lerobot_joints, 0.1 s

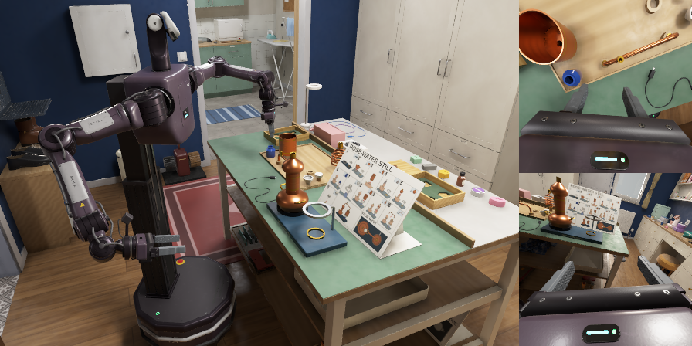R joints 97 140 -135 92 -3 66 -153, 226 -541 964, 90 40 -18, 44 -84 32, 110. L joints 94 78 -101 104 -77 -3 -64, 445 401 965, 11 0 -99, 0 -100 0, 60. Torso joints 781. Base. Camera 576 -1394 1634, -10 89 -45, 99 10 -3
{"right_j1.pos": 97.1, "right_j2.pos": 140.2, "right_j3.pos": -135.4, "right_j4.pos": 92.2, "right_j5.pos": -3.3, "right_j6.pos": 65.6, "right_j7.pos": -152.6, "right_grip.pos": 100, "left_j1.pos": 94.3, "left_j2.pos": 77.9, "left_j3.pos": -101.4, "left_j4.pos": 104.2, "left_j5.pos": -77.0, "left_j6.pos": -3.4, "left_j7.pos": -64.0, "left_grip.pos": 54, "t1.pos": 781.3, "forward.pos": 0.0, "left.pos": 0.0, "turn_left.pos": 0.0}

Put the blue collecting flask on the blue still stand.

{"right_j1.pos": 97.1, "right_j2.pos": 140.2, "right_j3.pos": -135.4, "right_j4.pos": 92.2, "right_j5.pos": -3.3, "right_j6.pos": 65.5, "right_j7.pos": -152.6, "right_grip.pos": 100, "left_j1.pos": 91.6, "left_j2.pos": 78.8, "left_j3.pos": -102.3, "left_j4.pos": 96.3, "left_j5.pos": -76.4, "left_j6.pos": -1.7, "left_j7.pos": -69.1, "left_grip.pos": 54, "t1.pos": 781.2, "forward.pos": 0.0, "left.pos": 0.1, "turn_left.pos": 0.0}
